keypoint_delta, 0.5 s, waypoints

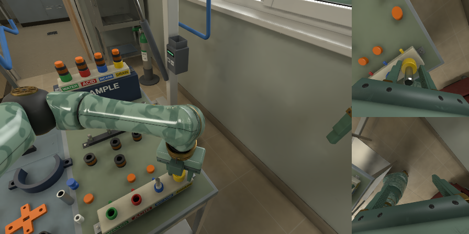R 397 286 220, 0 100 0, 100 0 -9, 110. L 12 458 229, 0 100 0, 95 0 -32, 45. Base. Head 5 45. Camera 1365, 0 71 71, 100 0 0

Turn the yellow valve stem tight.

R500500500 L499500501485501564515501432 B500500500
